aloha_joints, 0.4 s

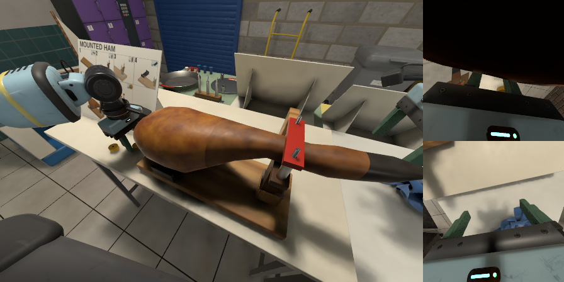R joints 139 52 -88 94 -79 104 -36, 530 -315 140, -1 0 -100, 98 -18 -1, 110. L joints 131 66 -95 108 94 -91 -57, 489 358 22, 0 0 -100, -99 17 0, 41. Torso joints 320. Base. Head 14 45. Camera 220 20 374, 69 17 -70, 25 -97 0
[2.281, 1.144, -1.662, 1.886, 1.634, -1.587, -1.001, 0.37, 2.426, 0.914, -1.534, 1.645, -1.372, 1.822, -0.631, 1.00, 0.320, 0.000, 0.000, 0.000, 0.248, 0.779]

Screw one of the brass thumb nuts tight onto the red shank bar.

[2.277, 1.145, -1.662, 1.887, 1.631, -1.584, -1.001, 0.32, 2.426, 0.914, -1.534, 1.645, -1.373, 1.822, -0.631, 1.00, 0.321, 0.000, 0.000, 0.000, 0.249, 0.779]
